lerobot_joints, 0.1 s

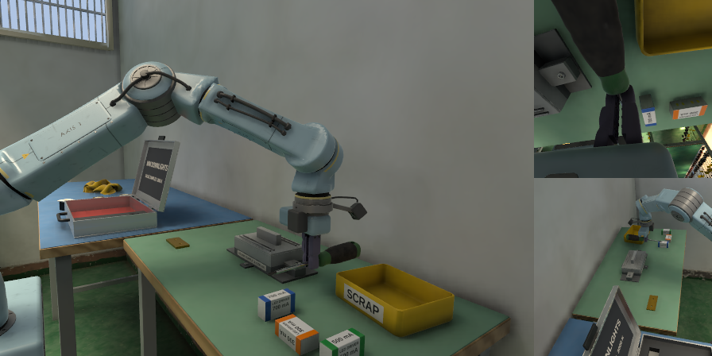R joints 5 51 -45 78 14 77 107, 587 -295 62, 0 -1 -100, -5 -100 1, 5. Torso joints 429. Base. Camera 192 -733 278, 56 82 -12, 83 -56 1
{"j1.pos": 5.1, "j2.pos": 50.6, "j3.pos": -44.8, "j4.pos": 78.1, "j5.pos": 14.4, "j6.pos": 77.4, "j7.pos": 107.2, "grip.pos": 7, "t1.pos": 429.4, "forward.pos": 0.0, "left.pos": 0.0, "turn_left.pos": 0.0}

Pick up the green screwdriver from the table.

{"j1.pos": 4.9, "j2.pos": 49.6, "j3.pos": -45.2, "j4.pos": 78.0, "j5.pos": 13.3, "j6.pos": 78.7, "j7.pos": 107.1, "grip.pos": 0, "t1.pos": 429.4, "forward.pos": 0.1, "left.pos": -0.1, "turn_left.pos": 0.0}
